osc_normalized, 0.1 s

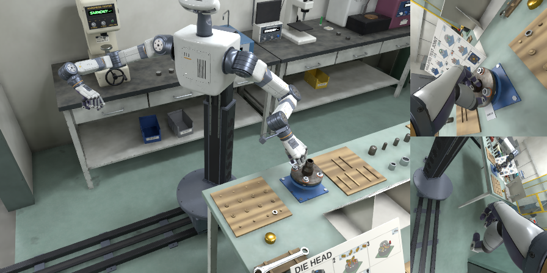R 440 -420 1018, 24 9 -97, -36 93 0, 22, tips 16 21 107, 17 72 108, 7 44 74, -10 40 66, -22 39 60. L 192 563 924, -27 17 -95, -47 -88 -2, 15, tips 15 -26 124, 16 -68 126, 6 -44 75, -10 -41 66, -21 -39 60. Base. Camera 1307 775 1906, -67 -41 -61, -52 85 -1

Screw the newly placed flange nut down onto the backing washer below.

[0.000, 0.000, 0.000, 0.000, 0.000, 0.000, 0.54, 0.000, 0.000, 0.000, 0.000, 0.000, 0.000, 0.000, 0.000, 0.000, 0.000, 0.000, 0.000, 0.000, 0.000, 0.000, 0.000, 0.000, 0.000, 0.025, 0.056, -0.029, 0.69, 0.000, 0.000, 0.000, 0.000, 0.000, 0.000, 0.000, 0.000, 0.000, 0.000, 0.000, 0.000, 0.000, 0.000, 0.000, 0.000, 0.000, 0.000]
